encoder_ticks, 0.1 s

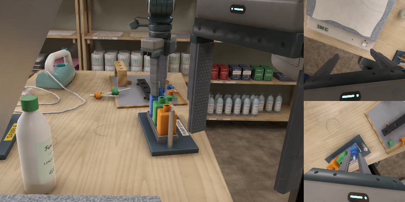R joints 101 13 -103 106 -82 76 125, 514 29 978, -1 0 -100, -55 -84 0, 29. L joints 109 86 -88 103 96 -109 49, 443 598 1110, 0 0 -100, 50 -86 0, 128. Torso joints 721. Base. Camera 545 895 1278, -1 -93 -36, -100 0 3
3201,2193,870,3260,1114,2916,3467,29,3284,3028,1042,3225,3140,807,2600,128,721,0,0,2048

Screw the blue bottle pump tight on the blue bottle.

3203,2193,869,3264,1110,2914,3483,40,3284,3028,1042,3225,3140,807,2600,128,721,0,0,2048
